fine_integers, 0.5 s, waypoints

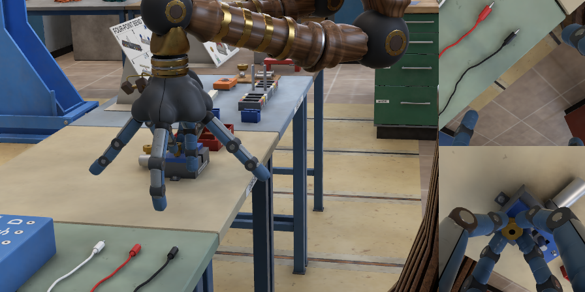R 568 67 881, 0 0 -100, -8 -100 0, 21, tips 0 -20 179, 20 -1 178, 0 21 179, -20 0 178. L 441 500 949, 0 0 -100, -2 -100 0, 162, tips 0 91 179, 144 0 160, 0 -91 179, -146 0 158. Base. Camera 107 1605 1352, 22 -93 -29, -98 -22 -4
56809,6714,88074,-31358,1314,9,2074,0,-1975,17936,2029,-53,17827,22,2060,17872,-2037,-25,17834,44121,49993,94867,31389,-320,-57,16182,0,9086,17905,14367,0,15970,19,-9056,17923,-14602,1,15762,0,0,0

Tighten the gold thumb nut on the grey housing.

56799,6682,88181,-31201,-3478,24,2796,0,-2370,17915,2451,-32,17788,1,2451,17852,-2452,-24,17793,44105,50009,94875,31385,-320,-56,16204,0,9084,17928,14710,0,15635,22,-9048,17930,-14602,2,15779,0,0,0
